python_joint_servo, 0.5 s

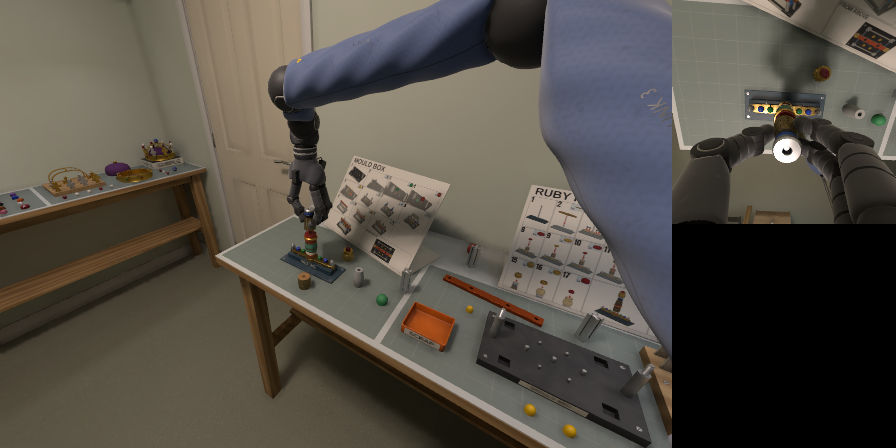R joints 126 3 -120 79 -70 41 -73, 827 104 1019, -1 0 -100, -55 -84 1, 21, tips 0 -23 176, 15 22 178, -15 21 178. Torso joints 521. Base. Head 2 28. Camera 149 1 1365, 88 3 -47, 3 -100 0
arm.servo_j([2.205, 0.044, -2.097, 1.379, -1.222, 0.716, -1.271])
arm.gripper.move(0.021)
arm.move_thumb(0.000, -0.023, 0.176)
arm.move_index(0.015, 0.022, 0.178)
arm.move_middle(-0.015, 0.021, 0.178)
torso.move(0.521)
base.move(0.000, 0.000, 0.000)
head.move(0.034, 0.488)

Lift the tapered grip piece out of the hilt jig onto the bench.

arm.servo_j([2.304, -0.006, -2.166, 1.292, -1.233, 0.867, -1.341])
arm.gripper.move(0.007)
arm.move_thumb(0.000, -0.013, 0.172)
arm.move_index(0.015, 0.013, 0.175)
arm.move_middle(-0.015, 0.013, 0.175)
